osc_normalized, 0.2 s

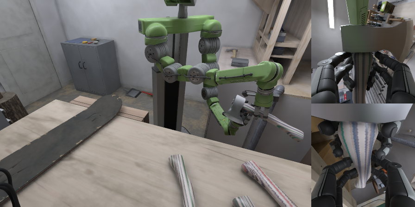R 621 143 71, 0 31 -95, -55 79 26, 28, tips 19 -23 146, 18 21 146, -18 25 146, -18 -22 146. L 573 97 88, 37 -16 91, 51 -78 -35, 54, tips 19 35 146, 18 -36 147, -18 -35 146, -18 35 146. Camera 1012 -579 562, -78 31 -55, 38 92 -2

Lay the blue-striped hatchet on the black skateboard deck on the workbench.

[0.000, 0.000, 0.000, 0.000, 0.000, 0.000, 0.80, 0.000, 0.000, 0.000, 0.000, 0.000, 0.000, 0.000, 0.000, 0.000, 0.000, 0.000, 0.000, -0.020, 0.008, -0.045, 0.000, 0.000, 0.000, -0.16, 0.000, 0.053, 0.000, 0.000, -0.048, -0.001, 0.000, -0.053, 0.000, 0.000, 0.050, 0.000]
